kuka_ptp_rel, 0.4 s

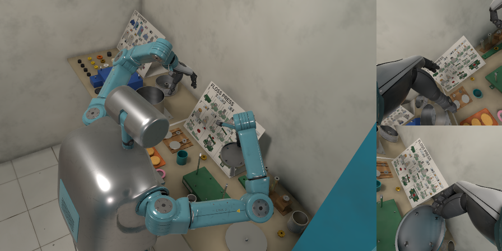R joints 97 29 -50 104 69 -101 38, 530 -105 343, -3 -1 -100, 90 44 -3, 0, tips 15 41 124, 24 52 125, 5 53 125. L joints 121 43 -57 113 88 -115 66, 441 192 442, -1 0 -100, -100 0 1, 96, tips 15 12 123, 23 -106 124, 6 -106 125. Torso joints 235. Base. Camera -225 -693 1264, 46 57 -68, 82 -56 10

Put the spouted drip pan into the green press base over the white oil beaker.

R: PTP_REL {A1 -5.18, A2 0.55, A3 -8.70, A4 7.69, A5 -9.15, A6 -1.00, A7 20.04}
L: PTP_REL {A1 0.06, A2 -0.02, A3 0.03, A4 -0.07, A5 0.02, A6 -0.04, A7 -0.04}
